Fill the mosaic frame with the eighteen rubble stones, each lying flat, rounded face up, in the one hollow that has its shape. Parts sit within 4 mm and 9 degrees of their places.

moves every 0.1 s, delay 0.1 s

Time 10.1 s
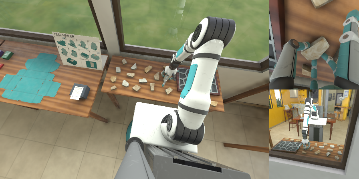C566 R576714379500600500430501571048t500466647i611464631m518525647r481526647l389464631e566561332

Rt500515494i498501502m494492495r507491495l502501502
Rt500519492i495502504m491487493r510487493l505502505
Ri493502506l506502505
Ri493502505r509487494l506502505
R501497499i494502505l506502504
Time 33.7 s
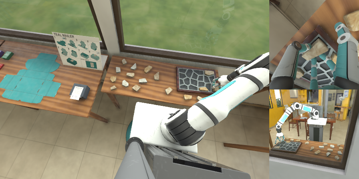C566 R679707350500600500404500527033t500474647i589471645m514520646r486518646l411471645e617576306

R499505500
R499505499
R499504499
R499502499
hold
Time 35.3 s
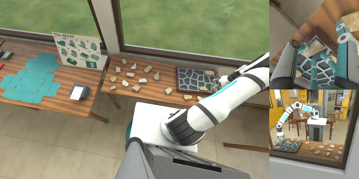C566 R678704347500600500404500528045t500468646i593470643m518524645r482524646l407470643e616572305

R482498446500503500500i511496491r495508500l487496490
R482500445500503500500i505498496l491497493
R484504451m501502500r498503500l494498495
R487509461499502500500
R491512476i504498496l499500499
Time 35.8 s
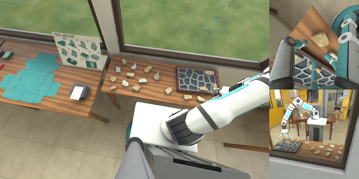C566 R670703321500600501405500533069t500457646i608465633m525534647r475534646l388464630e615559293

R495511489
R498506496i503499497
hold
hold
R499499500
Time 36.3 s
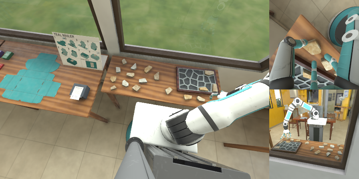C566 R668708315500600500406500534069t500457646i613463629m525534647r475535646l387464629e617560291

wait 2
R499506500t500503500m498497500r502497500
R499513500t500505500m497496500r503496500
R499514499500501500500
R499510499t500505500m497496500r503496500
R499504499t500505500m497496500r503496500
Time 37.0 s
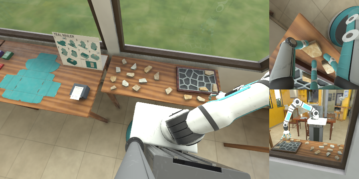C566 R668712315500600500406500534062t500461646i613463629m523531647r477532646l387464629e618564292

Rt500505500m497496500r503496500
Rt500499500m497496500r503496500
Rm500500499r503496500
Rr503496500
Rm501501500r503496500
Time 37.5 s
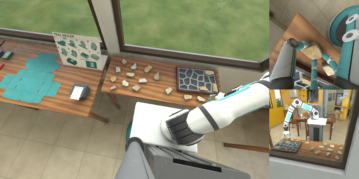C566 R668714315500600500406500535053t500463647i613463629m520528647r481526647l387464629e619565292

Rt500504499m498498500r501498499
Rt500511497i496502504m495493498r504494497l504501504
Rt500517494i494502505m491488495r507489494l506502505
Rt500517493i494502505m491487494r509487493l506502505
Rt500517493i494502505m491487494l506502505
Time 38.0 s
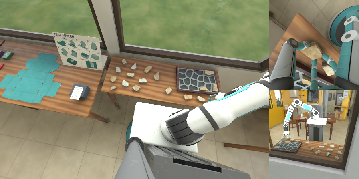C566 R668714315500600500406500535049t500465646i608465633m519527646r483524646l393465634e619565292

Rt500517493i494502505r509487493l506502505
R499497500i494502505l506502505
R499489499i494502504l506502505
R499479500500501500500i494502504l506502504
R498471504500507500500i494502504r509487494
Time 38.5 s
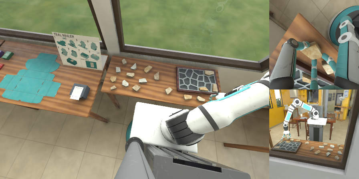C566 R668710315500600500406500535049t500465646i600468640m519527646r483524646l399467640e617562291

R496469509500516500500i493502504l501500501
R494478516500530500500l503501502
R492491523500541500500
R492498526500545500500i497501501l502501501
R492499526501546500500
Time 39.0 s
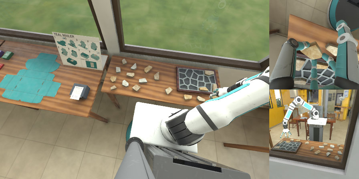C566 R665701323500600499435501576049t500465646i593470644m519527646r483524646l403469642e612556293

R492498525501546500500i497501501m491488494l501500500
R491498525500547500500l502501501
R491499526500547500500l503501502
R492499526501547500500l504501502
R492499526501547500500
